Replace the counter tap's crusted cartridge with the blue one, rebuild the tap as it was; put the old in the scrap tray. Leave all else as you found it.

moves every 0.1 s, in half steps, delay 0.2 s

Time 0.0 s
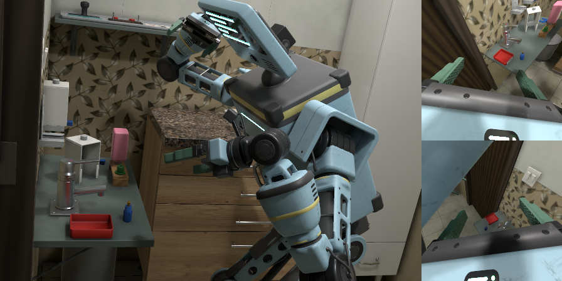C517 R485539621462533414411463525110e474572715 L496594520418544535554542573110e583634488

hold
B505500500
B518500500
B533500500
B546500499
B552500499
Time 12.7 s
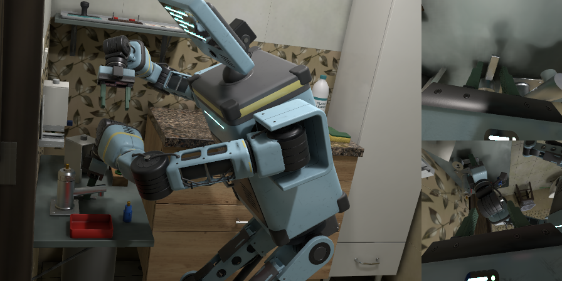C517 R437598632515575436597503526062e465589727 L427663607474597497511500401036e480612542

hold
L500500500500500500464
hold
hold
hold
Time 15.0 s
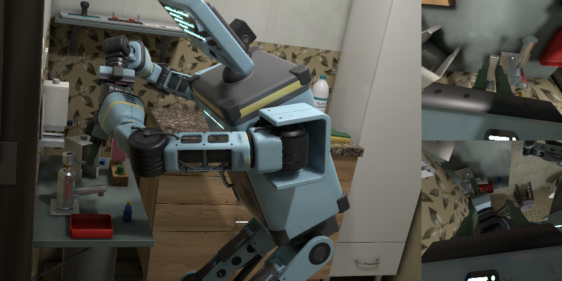C517 R437598632515575436597503526062e465589727 L427636606474597497511500401017e476597541

hold
L501500504506496499500
L502502510514492500500
L503502518526486498500
L506500525536480496500
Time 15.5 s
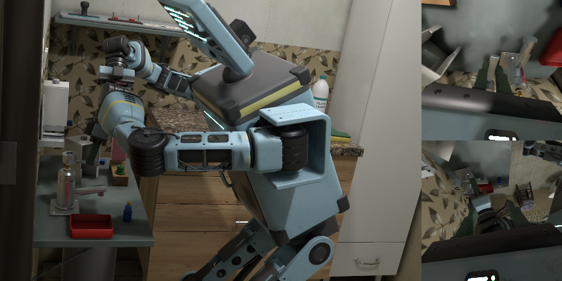C517 R437598632515575436597503526062e465589727 L427635607475597499512502401017e476597541

L511494531547472492500
L517488538559466488500
L519482537566460481500
L520474535567460476500
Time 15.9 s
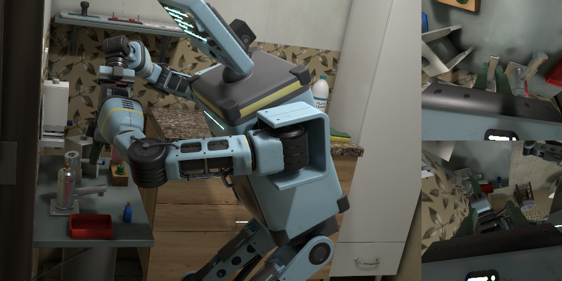C517 R437598632515575436597503526062e465589727 L428635612476595520527526407017e478604537

L524464532566460471500e536574486
L525456526563462467500e539574493
L523450518561462463500
L522446510560464457500
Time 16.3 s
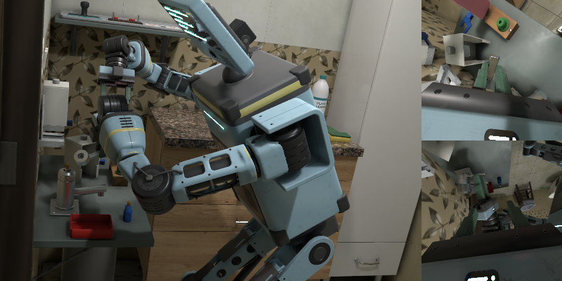C517 R437598632515575436597503526062e465589727 L433630620480580557558556442017e484619532

L521440505561466455500
L520438499559468453500
L517438491557472454500
L512440488553474454500e540548524
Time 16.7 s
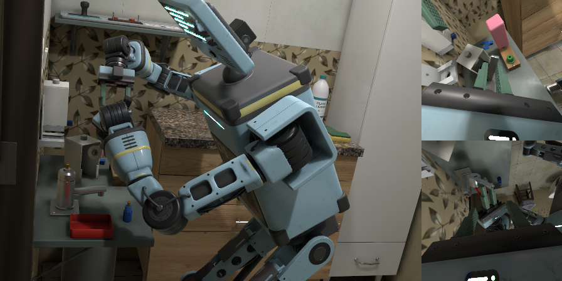C517 R437598632515575436597503526062e465589727 L438618622481553583585550487017e493633532

R502504498 L508450487544480460500
R503510493 L506460487535484468500
R504518485 L504472489523490478500
R505524479 L503482491514494487500
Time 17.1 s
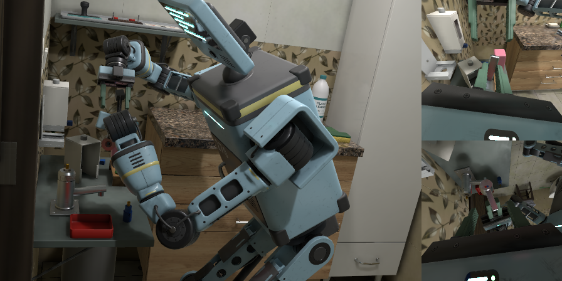C517 R437599632515575436597503526062e465589727 L440606620477525594597518519017e501643535

R506530475 L499492496507496495500
R506534473 L500498500
R506530473
R506526477
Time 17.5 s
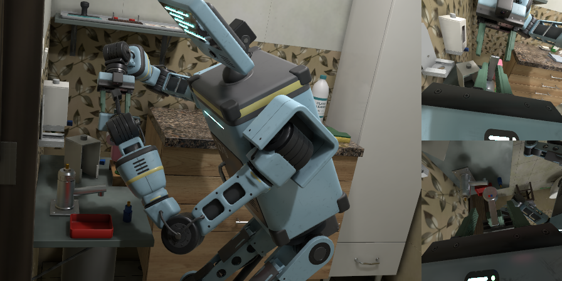C517 R438604628515575436597503526062e464591726 L441602618474516595596504526017e504645537

R504520485
R503512491
R501506496
R500502498
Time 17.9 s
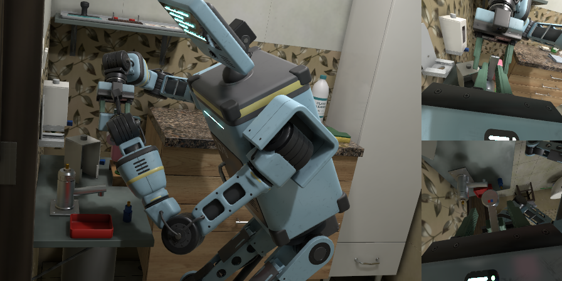C517 R440609623515575436596503526062e462594724 L441602618473516595596504526017e504645537

hold
hold
R500512498
R497524496
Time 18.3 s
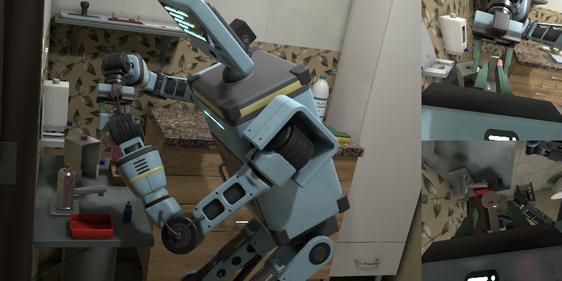C517 R440610622515575436596503526062e462594723 L441602618473516595596504526017e504645537

R499522496
R501514494
R504514487
R503520481
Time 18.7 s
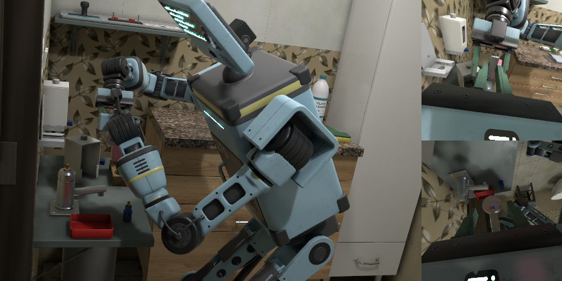C517 R439614622515575436596504526062e462596723 L441602618473516595596504526017e504645537

R503522481
R505522481
R504516485
R503510491
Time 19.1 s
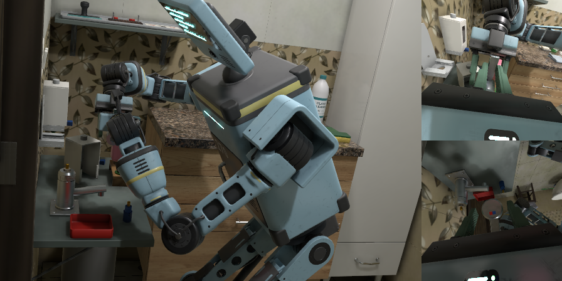C517 R440618618515575436596504526062e460598722 L441602618473516595596504526017e504645537

R501504496
hold
R500500500
R500500500500500500460
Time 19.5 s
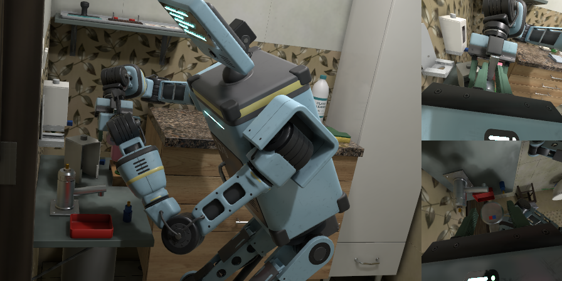C517 R441620616515575436596503526062e459599720 L441602618473516595596504526017e504645537

R500500500500500500460
R500500500500500500460
R498500500500500500460
R498500500500500500490
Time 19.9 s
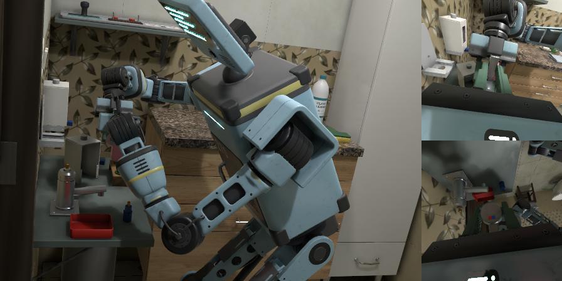C517 R441620616515575436596503526041e459599720 L441602618473516595596504526017e504645537

R498500500500500500490
R500500500500500500490
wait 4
L500500500500502498519
hold
hold
hold
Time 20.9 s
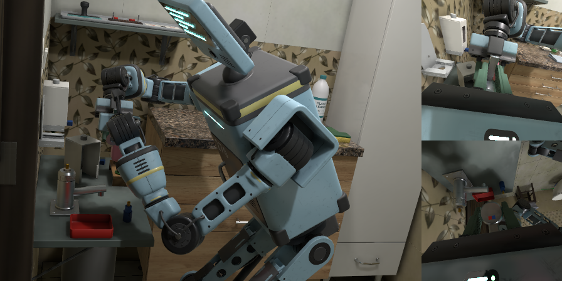C517 R441620616515575436596503526041e459599720 L441602618474516595596504526017e504645537

R499500504 L503498491
R496500511 L507496481
R493498519501498504500 L508494466
R488496526502494510500 L513494455
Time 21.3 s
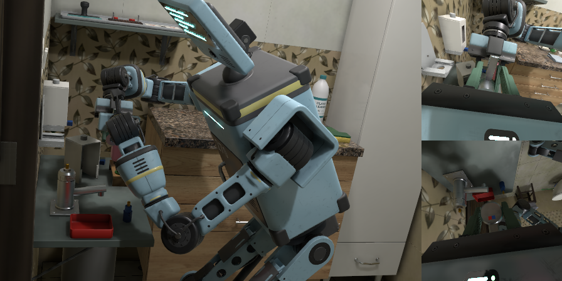C517 R441621616515575436596503526041e460599720 L441601617474516595597503526036e504645537

R481490530503488520500 L511494460
R476480524507482529500 L506498477
R469472521511472541500 L501502496499502504500
R461468519515464552500 L499508508493504509500
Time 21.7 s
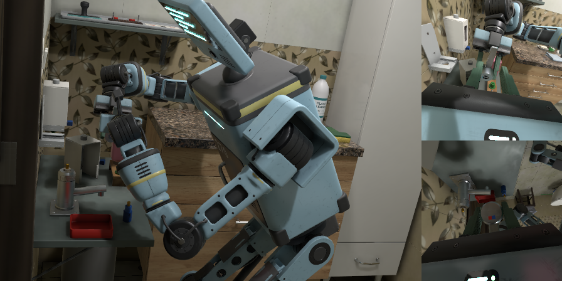C517 R438619622512577437595510531041e462597723 L443600609474516595597503526036e505646531

R454470518518458560500 L495516521485510517530
R450476519523456563500 L495526531474518525500e470476505
R449482521527454564500e486482490 L492538538464526537500
R447490523531452562500 L489548540455534546500
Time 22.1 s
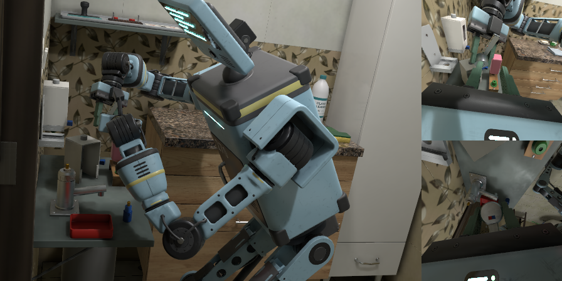C517 R430613626497585448574537556041e459595721 L443602611476520595597511522043e504644530

R446496529534452559500 L486552535452540551500
R446502538538454556500 L482552527448546551500
R446502542542456554500 L478544516448550551500
R448502543543458550500 L474534502448552549500
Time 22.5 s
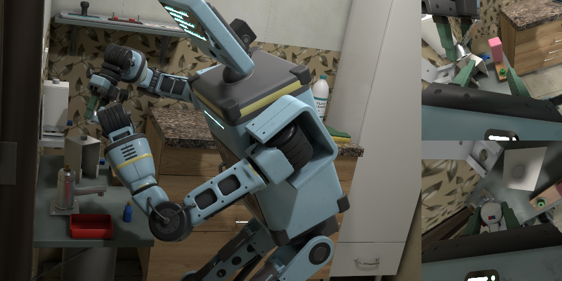C517 R419611631473589463529545585041e456592719 L441611619489543589589544490066e494634531

R454502538540462544500 L469528483447556546500
R463504533534468535500 L464522468448558541500e459414519
R474504525527478526500 L459516448447560537500e467416520
R482502515519486517500 L456512432447562533500
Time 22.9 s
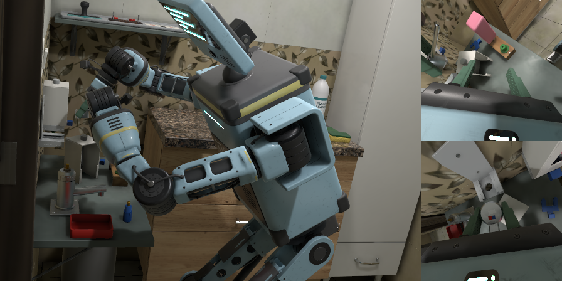C517 R408611640450584478487518597041e458591721 L435619619499573568556557439066e483616533

R491500508512492510500 L453508417448562529500e478406502
R497500505 L453504404451562522500e483406497
L455502400454556516500e491416495
L461508413461546511500e496444501
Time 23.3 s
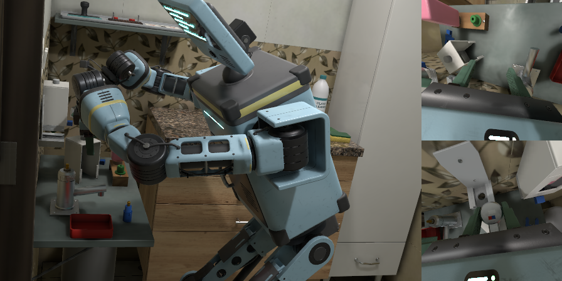C517 R403612644441579484473500596041e460591722 L426622606502594534507534406066e476597536

L470514430471534507500e498470500
L479516451480524503500
L489514471488514502500
L496514489
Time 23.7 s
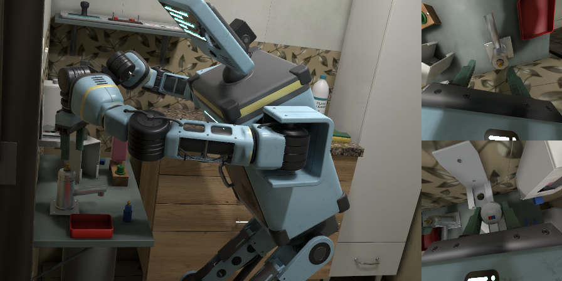C517 R403612645440579484473499596041e460591723 L418624587501600505471505404066e475584535

L500510498
hold
hold
hold
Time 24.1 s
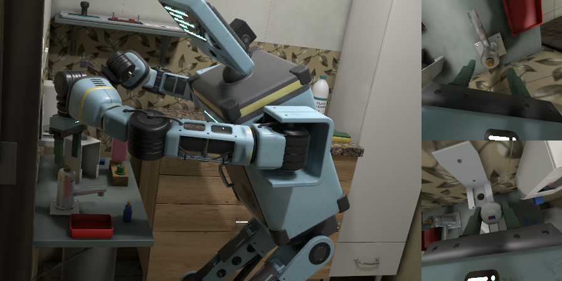C517 R403612645441579484473500596041e460591723 L416627583500600500465500406066e475584535

L500510502500500500492
L502522502
L503534504
L501542504
L501542504
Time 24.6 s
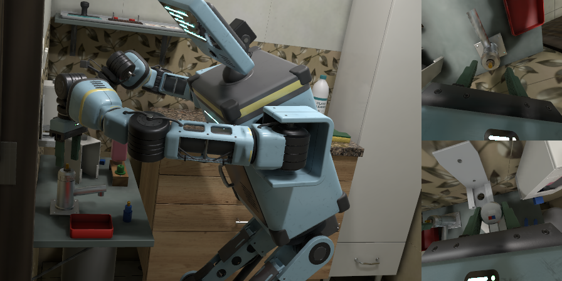C517 R403612645441579484473500596041e460591723 L416629583500600500465500406058e475586535

L500538502
L500524502
L502514500
hold
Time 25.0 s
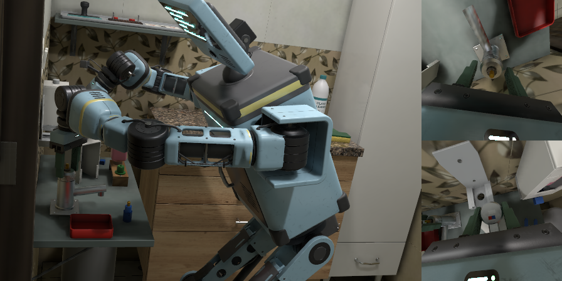C517 R403612644441579484473500596041e460591723 L416638584500600500465500406058e476590535

L500502500
L498500500500500500460
L500500500500500500460
L500498500500500500460
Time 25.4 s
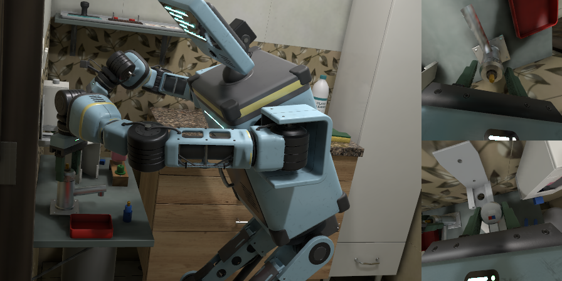C517 R403612644441579484473500596041e460591723 L417639584500600500465500406058e476591535

L500500500500500500490
L500500500500496500490
L500500500500476500490
L500498500500452500500
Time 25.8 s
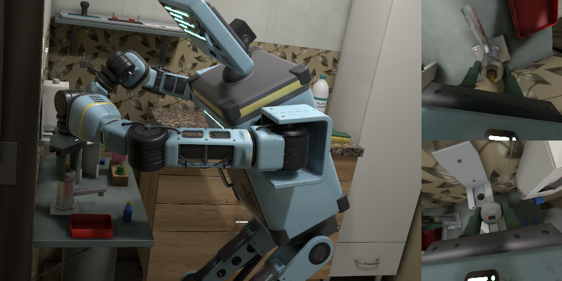C517 R403612644441579484473500596041e460591723 L416640584500600500465500406046e476591535

L500498500500426500500
L500498500500408500500
L500498500500402500500
L500498500500402500500
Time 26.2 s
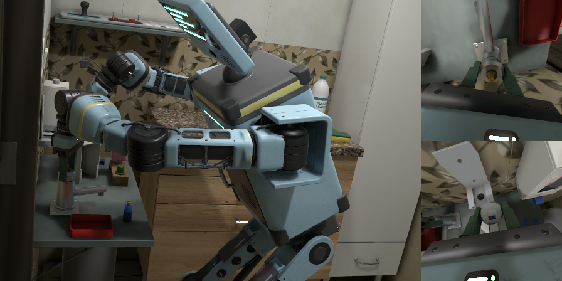C517 R403612644441579484473500596041e460591723 L416640584500600500497500400046e476592535

L500498500500402500500
L500498500500402500500e501512504
L502498500500400500500
L502498500500400500500
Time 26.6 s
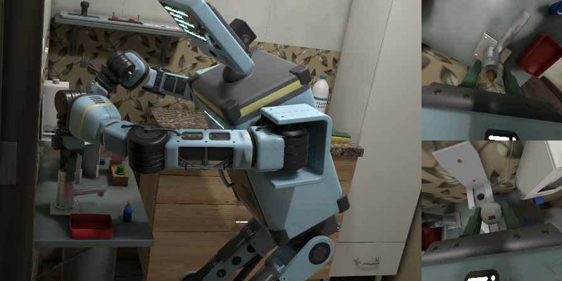C517 R403612645441579484473500596041e460591723 L416639584500600500564500423046e476593535

L502498500500402498500
L502498500500402498500
L502498500500402498500
L502498500500402498500
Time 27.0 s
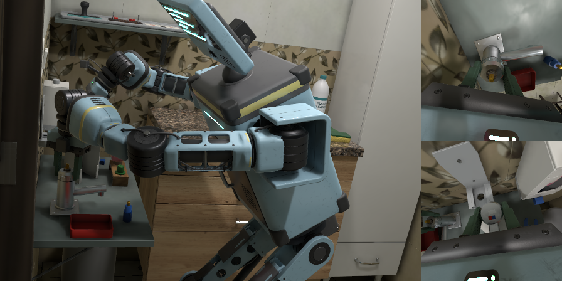C517 R403612645441579484473500596041e460591723 L416639584500600500599500487046e476595536

L502498500500400498500
L502498500500406498510e500496500
L502498500500442498509
hold
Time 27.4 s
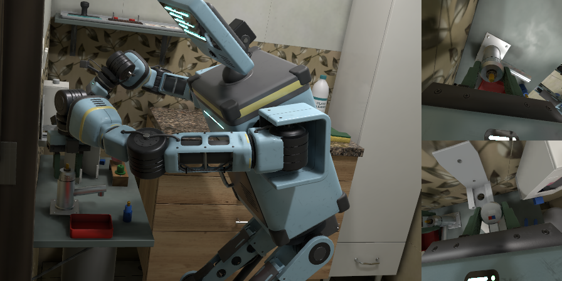C517 R403612644441579484473500596041e460591723 L416639584499600500582500557046e476596537

hold
L500500500500508500500
L502500500500544500500
L502500500500584500500
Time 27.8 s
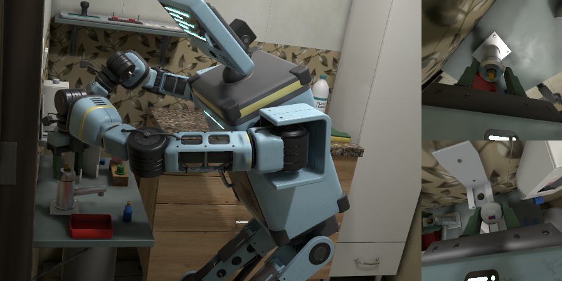C517 R403612644441579484473500596041e460591723 L416639584500600500565500576055e476596537

L500500500500602500500
L500502500500606500500
L500502500502606500500
L500500500502606500500
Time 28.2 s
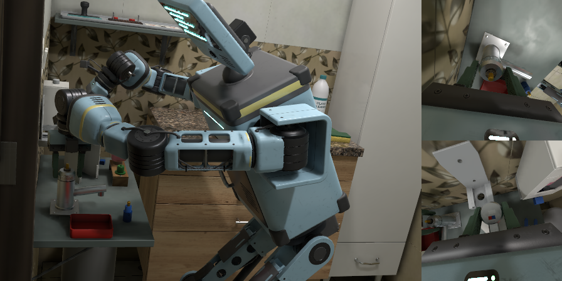C517 R403612644441579484473500596041e460591723 L417639584500600500594500534055e476594536

L500498500500608500500
L500500500500608500500
L500500500500606500500
L500500498500606500500
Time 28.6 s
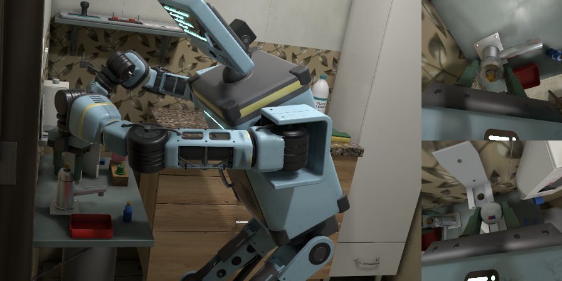C517 R403612644441579484473500596041e460591723 L417639584500600500590500456055e476592535

L500500500500608500500
L500500500500606500500
L500500500500606500500e500500500
L500500500500600500500
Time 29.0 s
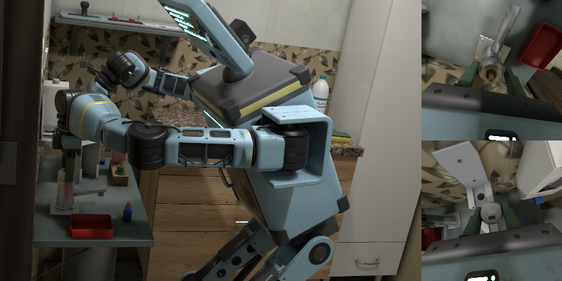C517 R403612644441579484473500596041e460591723 L417639584500600500532500405055e476590535

L500500500500562500500
L500500500500522500500
hold
L500500500500500500482
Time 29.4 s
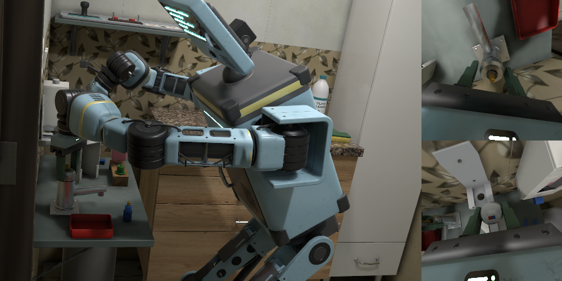C517 R403612644441579484473500596041e460591723 L417639584500600500467500406055e476590535

hold
hold
hold
L500500500500494500500
